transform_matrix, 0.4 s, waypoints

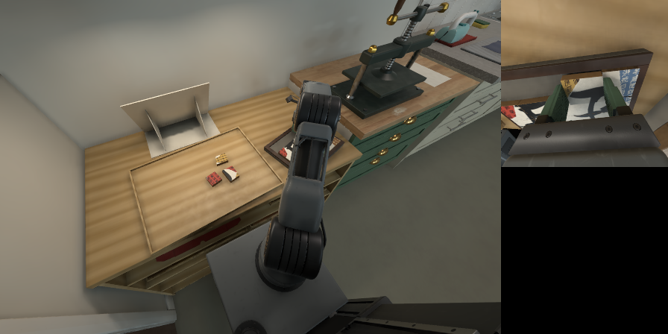R 504 -388 46, 0 0 -100, 32 -95 0, 58. Base. Head -27 54. Camera 5 133 666, 52 -27 -81, -46 -89 0
matrix: 0.947 0.323 0.000 0.504 0.323 -0.947 0.002 -0.388 0.001 -0.002 -1.000 0.046; gripper: 0.058
base: 0.000 0.000 0.000
head: -0.476 0.943

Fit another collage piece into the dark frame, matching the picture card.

matrix: 0.947 0.323 0.001 0.505 0.323 -0.947 0.002 -0.390 0.001 -0.001 -1.000 0.043; gripper: 0.055
